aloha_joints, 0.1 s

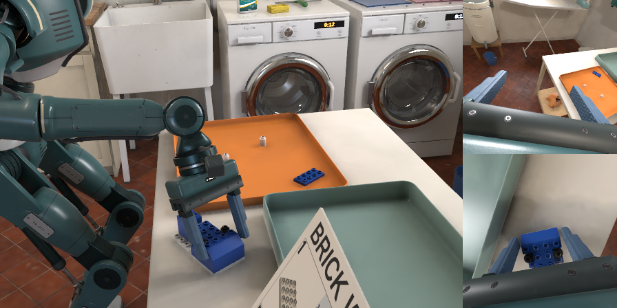R joints 47 74 -55 87 -122 73 68, 477 -557 46, 24 -32 -92, -80 -60 0, 73. L joints 5 97 25 131 -93 54 30, 442 282 379, 82 -29 -50, -35 -93 -4, 110. Torso joints 341. Base. Camera 494 -1158 510, 1 89 -46, 100 -3 -5
[0.094, 1.692, 0.440, 2.291, -1.623, 0.944, 0.524, 1.00, 0.822, 1.294, -0.952, 1.519, -2.133, 1.281, 1.186, 0.66, 0.341, 0.000, 0.000, 0.000]

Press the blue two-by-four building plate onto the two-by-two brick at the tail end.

[0.092, 1.694, 0.439, 2.291, -1.623, 0.941, 0.524, 1.00, 0.880, 1.286, -0.923, 1.544, -2.125, 1.374, 1.175, 0.66, 0.341, 0.000, 0.000, 0.000]
